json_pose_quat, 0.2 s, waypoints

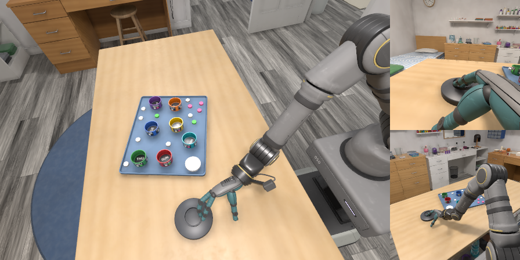R 540 53 26, 29 67 -68, 96 -24 17, 81, tips 13 -6 105, 20 85 106, 4 91 104. Base. Camera 598 168 606, -8 -58 -81, -97 22 -6
{"arm": {"position": [0.540, 0.053, 0.026], "rotation": [0.176, -0.702, -0.591, -0.356], "gripper": 0.081, "thumb": [0.013, -0.006, 0.105], "index": [0.020, 0.085, 0.106], "middle": [0.004, 0.091, 0.104]}, "base": [0.000, 0.000, 0.000]}

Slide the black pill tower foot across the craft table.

{"arm": {"position": [0.497, 0.058, 0.021], "rotation": [0.189, -0.701, -0.593, -0.348], "gripper": 0.066, "thumb": [0.013, -0.006, 0.104], "middle": [0.003, 0.060, 0.103]}}
